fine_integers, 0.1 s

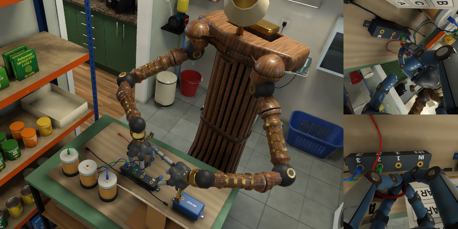R 669 -4 137, -2 15 -99, 52 85 11, 6, tips 0 -9 176, 18 0 174, -1 16 174, -9 1 178. L 668 156 226, 3 -77 -64, 100 2 3, 29, tips 0 24 163, 146 0 158, 0 -24 163, -144 0 159. Base. Camera 1339 731 1364, -58 -50 -65, -71 69 11
66949,-417,13709,-8278,-29612,-2079,588,0,-925,17590,1760,0,17428,-69,1623,17419,-905,89,17817,66762,15597,22634,16871,16969,-7568,2857,0,2391,16279,14550,-6,15755,-27,-2426,16313,-14387,20,15948,0,0,0

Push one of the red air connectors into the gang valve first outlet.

66852,-447,12224,-8294,-29636,-1762,0,0,1163,16094,-602,439,15915,431,-882,15717,2895,-111,14617,66771,15583,22629,16871,16973,-7576,2833,0,2432,16241,14557,-7,15748,-26,-2417,16319,-14776,19,15553,0,-5,2
